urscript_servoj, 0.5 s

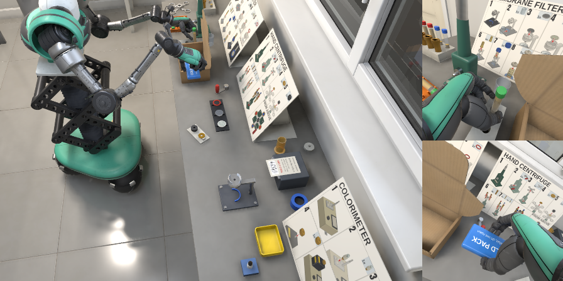R joints 40 37 -12 109 41 -90 27, 563 -242 941, 0 17 -99, 100 0 0, 51, tips 15 14 124, 24 80 126, 7 80 125, -10 43 56, -22 41 51. L joints 19 12 -15 106 -4 -60 82, 612 147 832, 50 -50 -70, -71 -71 0, 16, tips 15 -25 124, 15 -69 126, 6 -43 74, -10 -41 66, -21 -39 60. Torso joints 220. Base. Camera 463 -1426 1933, 9 61 -78, 99 -16 -1
servoj([0.7059, 0.6384, -0.2133, 1.9024, 0.7146, -1.5731, 0.4701]) # right
rq_move(120) # right
set_thumb([0.015, 0.014, 0.124]) # right
set_index([0.024, 0.080, 0.126]) # right
set_middle([0.007, 0.080, 0.125]) # right
set_ring([-0.010, 0.043, 0.056]) # right
set_little([-0.022, 0.041, 0.051]) # right
servoj([0.3368, 0.2086, -0.2644, 1.8548, -0.0777, -1.0537, 1.4227]) # left
rq_move(211) # left
set_thumb([0.015, -0.025, 0.124]) # left
set_index([0.015, -0.069, 0.126]) # left
set_middle([0.006, -0.043, 0.074]) # left
set_ring([-0.010, -0.041, 0.066]) # left
set_little([-0.021, -0.039, 0.060]) # left
set_torso([0.220])
set_base([0.000, 0.000, 0.0000])

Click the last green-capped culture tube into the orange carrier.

rq_move(159) # right
set_thumb([0.016, 0.032, 0.122]) # right
set_index([0.023, 0.072, 0.125]) # right
set_middle([0.006, 0.070, 0.123]) # right
set_little([-0.021, 0.041, 0.052]) # right
servoj([0.3373, 0.2067, -0.2654, 1.8541, -0.0818, -1.0535, 1.4240]) # left
rq_move(232) # left
set_thumb([0.015, -0.030, 0.124]) # left
set_index([0.015, -0.063, 0.126]) # left
set_middle([0.006, -0.043, 0.073]) # left
set_ring([-0.010, -0.041, 0.065]) # left
